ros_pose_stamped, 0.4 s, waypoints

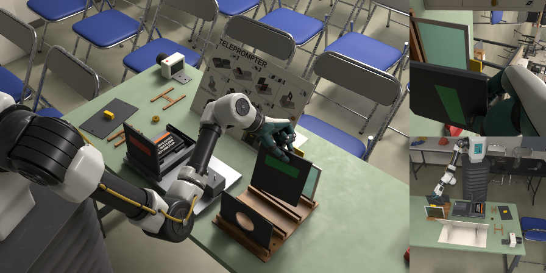R 460 -534 232, -25 -72 -65, 97 -15 -21, 0, tips 16 37 124, 24 52 126, 6 52 124, -10 41 58, -20 38 54. Base. Camera -355 -638 1067, 66 28 -69, 40 -92 0
pose: {position: {x: 0.4600, y: -0.5335, z: 0.2317}, orientation: {x: 0.660, y: 0.625, z: -0.371, w: 0.193}}
gripper: {position: 0.0000}
thumb: {thumb_x: 0.0155, thumb_y: 0.0371, thumb_z: 0.1237}
index: {index_x: 0.0242, index_y: 0.0518, index_z: 0.1257}
middle: {middle_x: 0.0063, middle_y: 0.0517, middle_z: 0.1245}
ring: {ring_x: -0.0096, ring_y: 0.0406, ring_z: 0.0582}
little: {little_x: -0.0202, little_y: 0.0380, little_z: 0.0540}
base: {forward: 0.0000, left: 0.0000, turn_left: 0.000}

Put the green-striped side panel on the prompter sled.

pose: {position: {x: 0.4490, y: -0.5441, z: 0.2942}, orientation: {x: 0.508, y: 0.774, z: -0.366, w: 0.098}}
thumb: {thumb_x: 0.0204, thumb_y: 0.0735, thumb_z: 0.1041}
index: {index_x: 0.0181, index_y: 0.0318, index_z: 0.1157}
middle: {middle_x: 0.0045, middle_y: 0.0350, middle_z: 0.1144}
ring: {ring_x: -0.0098, ring_y: 0.0407, ring_z: 0.0575}
little: {little_x: -0.0194, little_y: 0.0379, little_z: 0.0543}
